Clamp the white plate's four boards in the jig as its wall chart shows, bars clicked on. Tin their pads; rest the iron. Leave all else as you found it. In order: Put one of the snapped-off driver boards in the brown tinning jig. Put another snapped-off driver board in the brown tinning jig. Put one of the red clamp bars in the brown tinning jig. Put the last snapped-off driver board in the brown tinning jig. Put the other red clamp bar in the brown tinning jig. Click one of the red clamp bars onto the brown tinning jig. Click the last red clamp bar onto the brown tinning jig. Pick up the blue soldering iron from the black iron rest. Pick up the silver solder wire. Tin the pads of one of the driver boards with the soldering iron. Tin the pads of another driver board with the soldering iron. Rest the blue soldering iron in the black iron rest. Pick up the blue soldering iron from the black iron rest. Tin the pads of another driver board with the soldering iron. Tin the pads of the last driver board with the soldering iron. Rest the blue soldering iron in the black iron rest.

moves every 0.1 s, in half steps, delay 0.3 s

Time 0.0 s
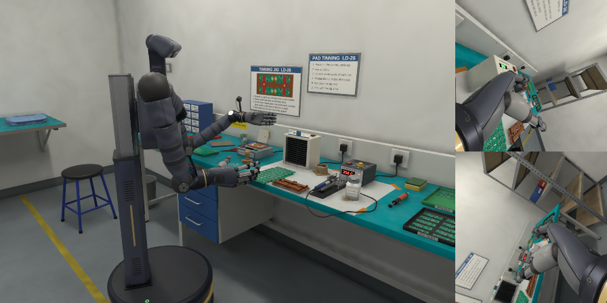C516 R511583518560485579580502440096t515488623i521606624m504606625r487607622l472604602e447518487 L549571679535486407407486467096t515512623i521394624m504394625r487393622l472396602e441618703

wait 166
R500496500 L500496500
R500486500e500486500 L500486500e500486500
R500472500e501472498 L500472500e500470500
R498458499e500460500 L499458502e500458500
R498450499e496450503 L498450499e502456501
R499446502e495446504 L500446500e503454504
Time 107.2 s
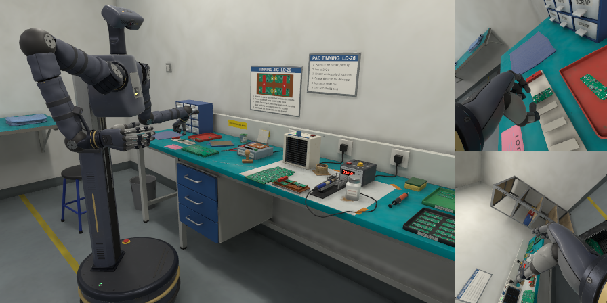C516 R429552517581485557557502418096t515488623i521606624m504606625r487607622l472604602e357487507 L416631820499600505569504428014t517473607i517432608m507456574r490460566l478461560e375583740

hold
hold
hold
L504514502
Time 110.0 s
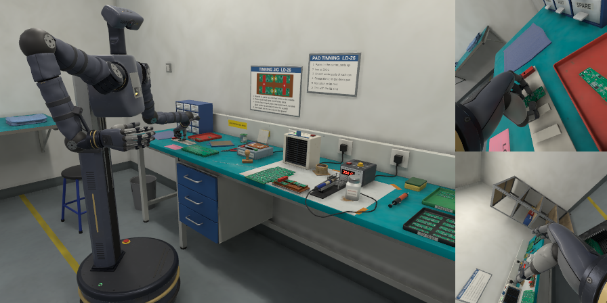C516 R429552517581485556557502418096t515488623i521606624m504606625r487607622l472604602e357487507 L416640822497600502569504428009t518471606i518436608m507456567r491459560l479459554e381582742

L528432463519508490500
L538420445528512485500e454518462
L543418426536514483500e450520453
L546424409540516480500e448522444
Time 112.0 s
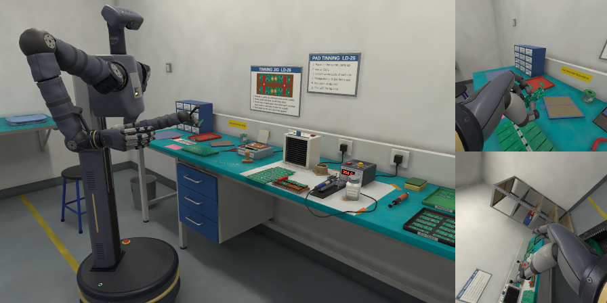C516 R429552517581485556557502418096t515488623i521606624m504606625r487607622l472604602e357487507 L454599762553567552540535415009t518471607i518437609m507456567r490459560l479459554e359593712

hold
B500500499
B504500493
B511500483
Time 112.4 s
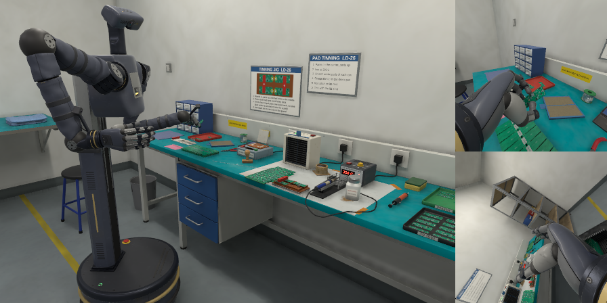C516 R429552517581485556557502418096t515488623i521606624m504606625r487607622l472604602e357487507 L454599762553567552539535415009t518471607i518437609m507456567r490459560l479459554e359593713

B518500473
R504502497 L507502499 B525499466
B532499457
B537499450
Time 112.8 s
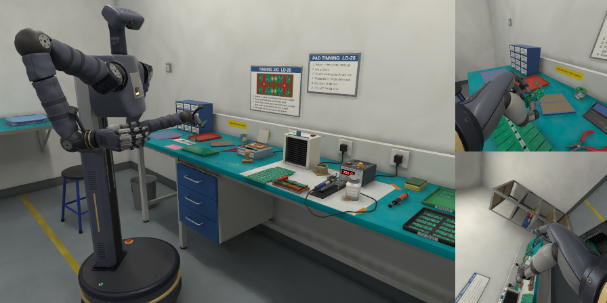C516 R425552513584485552553502415096t515488623i521606624m504606625r487607622l472604602e355487507 L462599758556567549535534413009t518471607i518437609m507456567r490459560l479459554e364593713

L502500496 B541499443
B544499435
R498500499 B546498429
L501500498 B547498426
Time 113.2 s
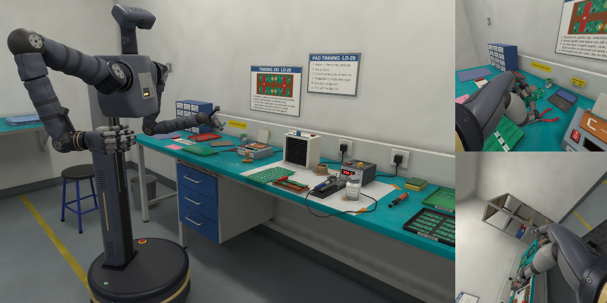C516 R418552503591485538539502408096t515488623i521606624m504606625r487607622l472604602e348487508 L495600738563567540521534408009t518471607i518437609m507456567r490459560l479459554e388593710

B547498427
B544498430
B541499432
B537499439
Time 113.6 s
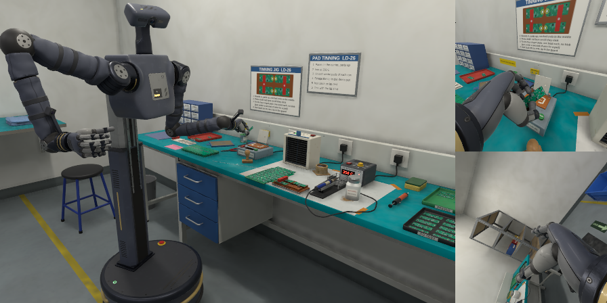C516 R407552491597485517518502402096t515488623i521606624m504606625r487607622l472604602e339486512 L534600703570567525500535406009t518471607i518437609m507456567r490459560l479459554e423593699

B532499447
R500500500 B526500456
L498498504 B519500468
B511501479
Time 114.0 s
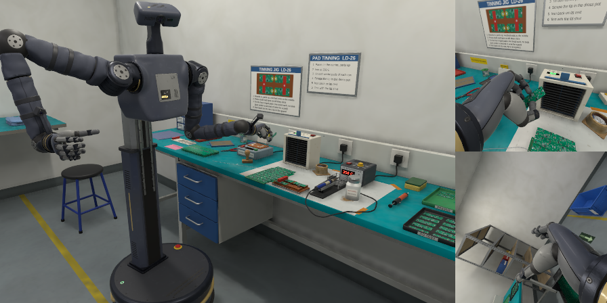C516 R395552483599485498498502400096t515488623i521606624m504606625r487607622l472604602e333486516 L561600666573567511482535408009t518471607i518437609m507456567r490459560l479459554e452593683

hold
R498498504 L497500505
L497500505
hold
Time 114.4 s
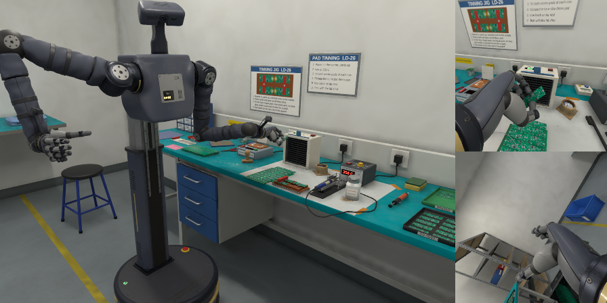C516 R390552480598485490490502400096t515488623i521606624m504606625r487607622l472604602e329487519 L569600650574567505475535410009t518471607i518437609m507456567r490459560l479459554e465593674

hold
hold
hold
hold
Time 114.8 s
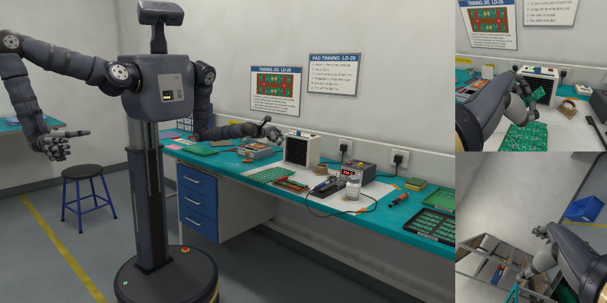C516 R389552480598485490490502401096t515488623i521606624m504606625r487607622l472604602e329487519 L569600650574567505474534410009t518471607i518437609m507456567r490459560l479459554e464593674

hold
hold
B500500500
L502500492499502502500
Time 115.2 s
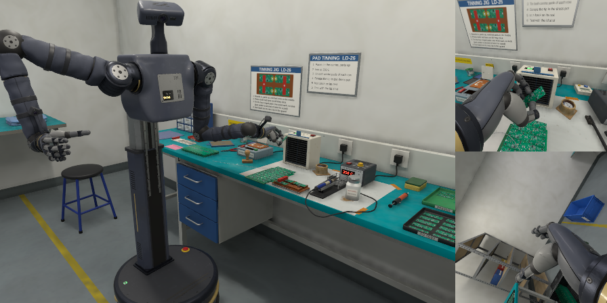C516 R389552480598485490490502401096t515488623i521606624m504606625r487607622l472604602e329487519 L569600650574567505474535410009t518471607i518437609m507456567r490459560l479459554e465593674

L506504471500508504500
L509506444498514508500t499498499i501505497
L514510417498520512500
L519518399499526520500e545512461
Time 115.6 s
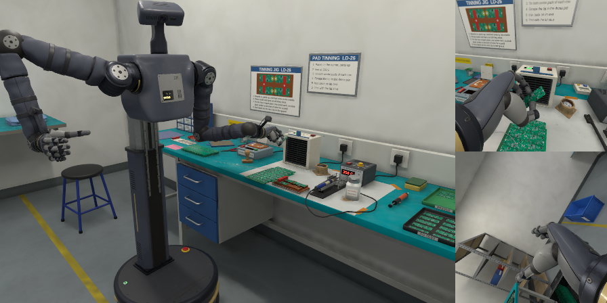C516 R389552480598485490490502401096t515488623i521606624m504606625r487607622l472604602e329487519 L569600649574568503473534410009t518471607i518437609m507456567r490459560l479459554e465593674

L520526389500528530500e557512451
L518536388502526539500e573508443
L517546389508524549500e581502432
L516556396513522552500e588494427
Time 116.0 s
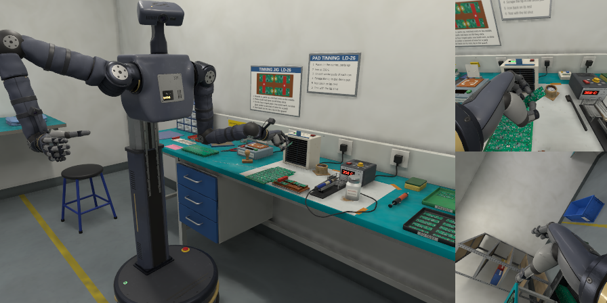C516 R389552480598485490490502401096t515488623i521606624m504606625r487607622l472604602e329487519 L572603630565576492456529415009t518471607i518437608m507456567r490459560l479459554e471595667

L512564400517520554500e580490416
L506572411519516550500e561486414
L498576427517514541500e541486422
L494570447516510531500e525488443
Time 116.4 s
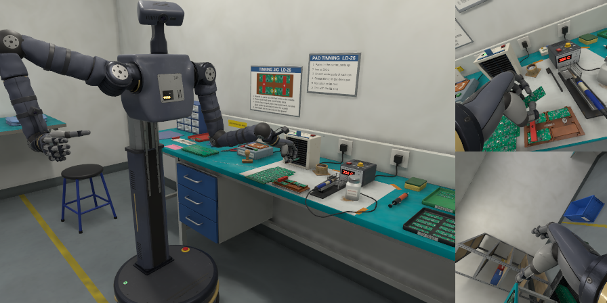C516 R389552480598485490490502401096t515488623i521606624m504606625r487607622l472604602e329487519 L574615607533594490434515426009t517471607i518437608m507456567r490459560l479459554e488596653

L493552467512506520500
L496530482506504510500
L497514492
hold
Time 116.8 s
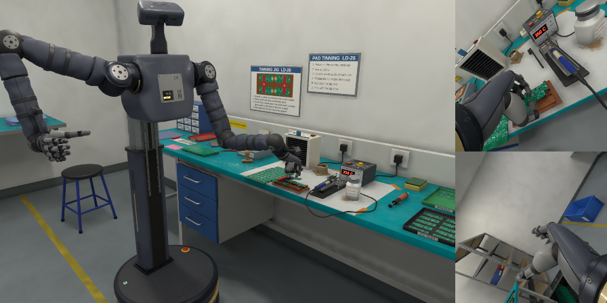C516 R389552480598485490490502401096t515488623i521606624m504606625r487607622l472604602e329487519 L573630593505600501426505433009t517471607i518437608m507456567r490459560l479459554e497593637

L500498500500500500500
hold
hold
hold
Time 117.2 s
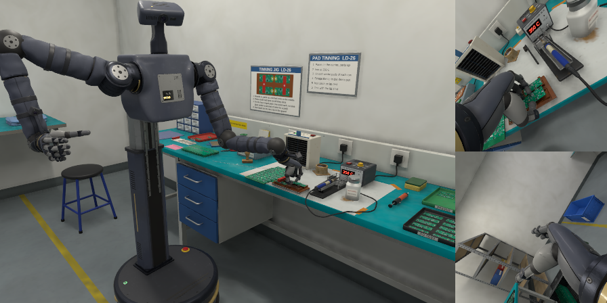C516 R389552480598485490490502401096t515488623i521606624m504606625r487607622l472604602e329487519 L572633591502600503425504434009t517471607i518437608m507456567r490459560l479459554e498592634

hold
hold
hold
hold
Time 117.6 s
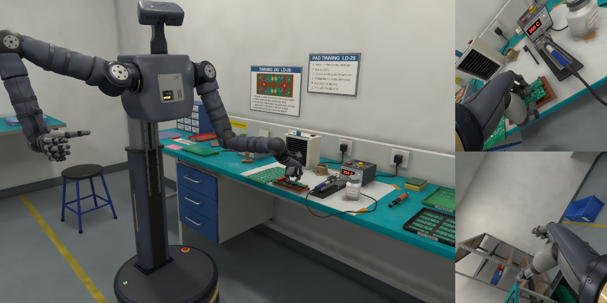C516 R389552480598485490490502401096t515488623i521606624m504606625r487607622l472604602e329487519 L572633591502600503425504434009t517471607i518437608m507456567r490459560l479459554e499592634

L502510501502502505500
L502520501503502511500
L502522501502502510500
L500516500501502507500
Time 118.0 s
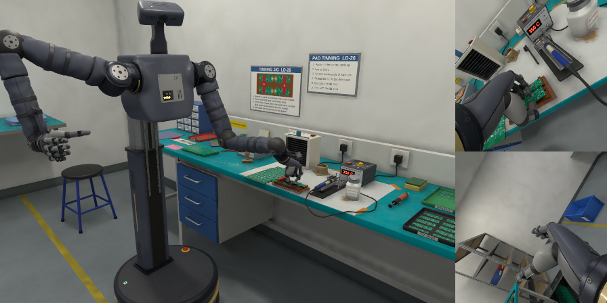C516 R389552480598485490490502401096t515488623i521606624m504606625r487607622l472604602e329487519 L572633591502600503424504435009t517471607i518437608m507456567r490459560l479459554e499592634

L500514500
L500512500
hold
hold
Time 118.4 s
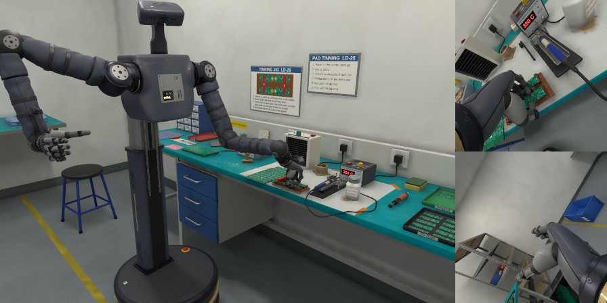C516 R389552480598485490490502401096t515488623i521606624m504606625r487607622l472604602e329487519 L572637592495600505423500436009t517471607i518437608m507456567r490459560l479459554e500592633

hold
hold
hold
hold
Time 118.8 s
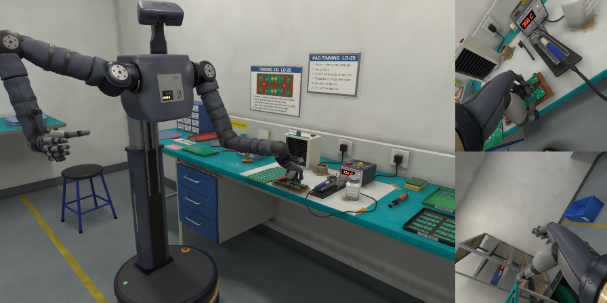C516 R389552480598485490490502401096t515488623i521606624m504606625r487607622l472604602e329487519 L572638591496600505423500436009t517471607i518437607m507456567r490459560l479459554e500591632

hold
hold
hold
hold
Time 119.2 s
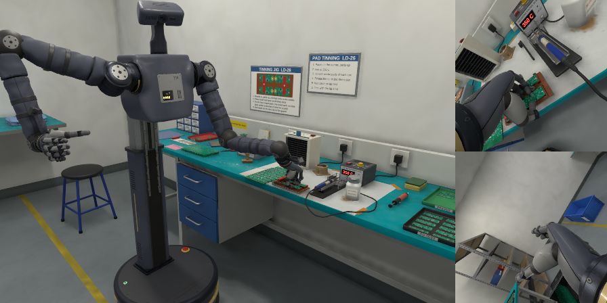C516 R389552480598485490490502401096t515488623i521606624m504606625r487607622l472604602e329487519 L572638591496600505423500436009t517471607i518437607m507456567r490459560l479459554e500591632

hold
Li500504499
hold
hold
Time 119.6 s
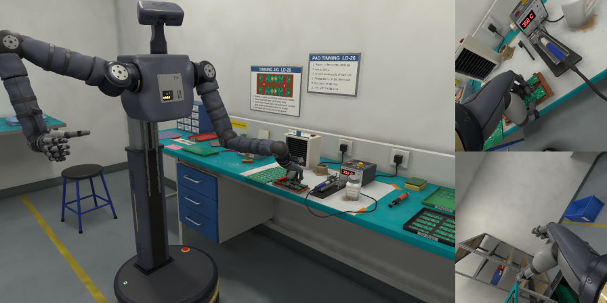C516 R389552480598485490490502401096t515488623i521606624m504606625r487607622l472604602e329487519 L572638591496600505423500436009t517471607i518437607m507456567r490459560l479459554e500591632

hold
hold
hold
hold
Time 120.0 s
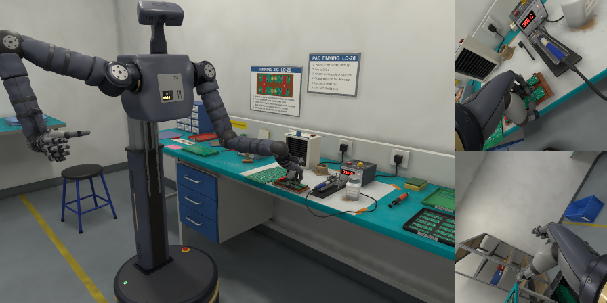C516 R389552480598485490490502401096t515488623i521606624m504606625r487607622l472604602e329487519 L572638591496600505423500436009t517471607i518437608m507456567r490459560l479459554e500591632

hold
hold
hold
hold
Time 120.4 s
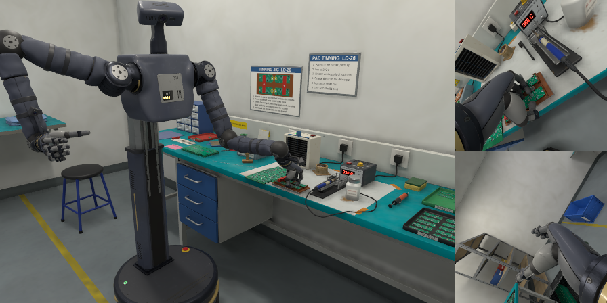C516 R389552480598485490490502401096t515488623i521606624m504606625r487607622l472604602e329487519 L572638591496600505423500436009t517471607i518437608m507456567r490459560l479459554e500591632

Lt500497498
hold
hold
hold
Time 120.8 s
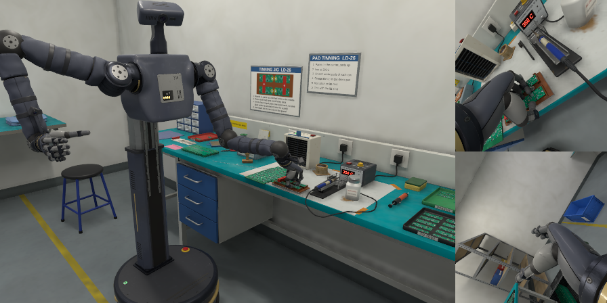C516 R389552480598485490490502401096t515488623i521606624m504606625r487607622l472604602e329487519 L572638591496600505423500436009t517471607i518437608m507456567r490459560l479459554e500591632

hold
hold
L502500501500500500500
hold
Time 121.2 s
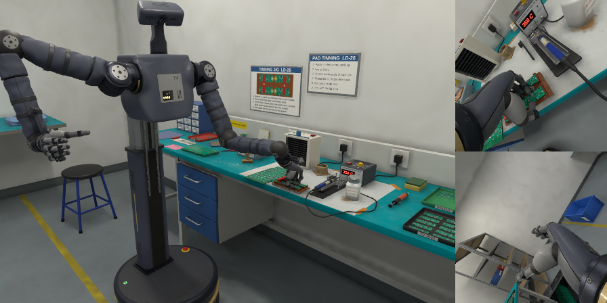C516 R389552480598485490490502401096t515488623i521606624m504606625r487607622l472604602e329487519 L572638591496600505423500436009t517471607i518437608m507456567r490459560l479459554e500591632

hold
L500502500
Li501503499
Lt500499500i500501500
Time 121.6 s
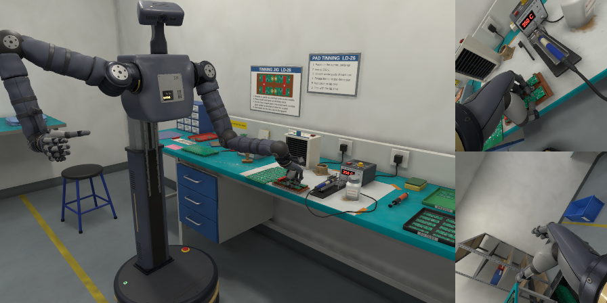C516 R389552480598485490490502401096t515488623i521606624m504606625r487607622l472604602e329487520 L573638591496600505423500436009t517471607i518437608m507456567r490459560l479459554e500592632

Lt500501500i500499500
Lt500502500i500498500
Lt500504500i500496500
hold
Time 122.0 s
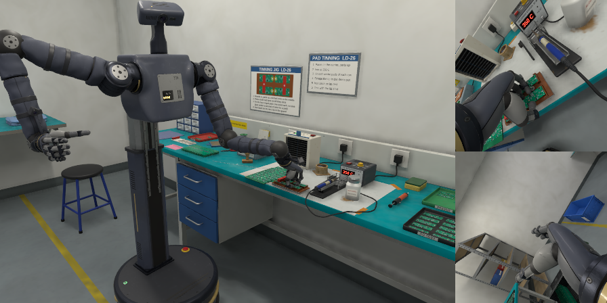C516 R389552480598485490490502401096t515488623i521606624m504606625r487607622l472604602e329487520 L572638591496600505423500436009t517471607i518436608m507456567r490459560l479459554e500592632

Lt499501500
Li499498501
L502498501i499498501
L501486503
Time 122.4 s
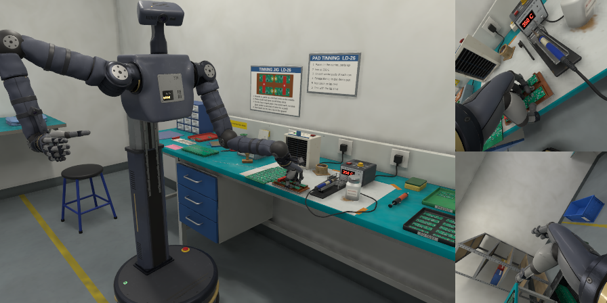C516 R389552480598485490490502401096t515488623i521606624m504606625r487607622l472604602e329487520 L572638591496600505423500436014t517475607i518434607m507456567r490459560l479459554e500592632

L500468504498500499500
L504450518495502488500t501500500m500500503r500500502l500500502
L508434536488504476500t501503500i500497499m500500505
L509422561484508462500t499511501i499489500m500500505r500500502
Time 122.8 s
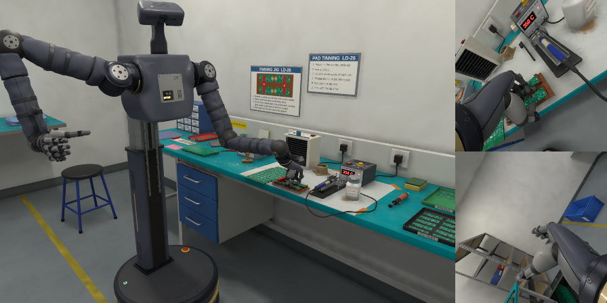C516 R389552480598485490490502401096t515488623i521606624m504606625r487607622l472604602e329487520 L573636592496600505423500436015t516474607i517432608m507456567r490459560l479459554e500592632

L506416582485510451500t497515509i498482512m500500504r500500502l500500502
L497424600491512443500t498515513i499487513r500500502e446502641
L488434609498512438500r500500502e439486655
L483446615506512442500t499504505i500497503r500500502l500501501e434468653
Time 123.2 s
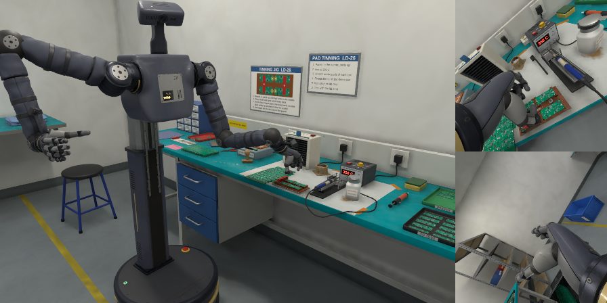C516 R389552480598485490490502401096t515488623i521606624m504606625r487607622l472604602e329487519 L575621601517598495422510439026t516481608i516425609m507456572r490459562l478459556e496594644

L481454619511510449500e435452642
L480464620520510458500t500501501e439440629
L478474619526508468500t501501500r500501501l501500501e447432614
L479482613530506477500e454430596
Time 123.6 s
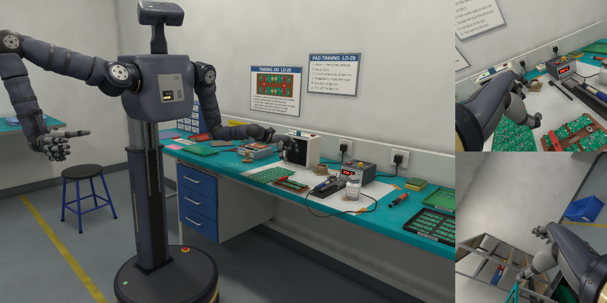C516 R389552480598485490490502401096t515488623i521606624m504606625r487607622l472604602e329487520 L574607624554584492427542446044t514493620i515413622m507456574r490459565l478460558e483592675

L480488602531502484500l501500501e461434574
L484494578523500490500l500501501e471450550
L491496552515500492500
L497498528509500496500
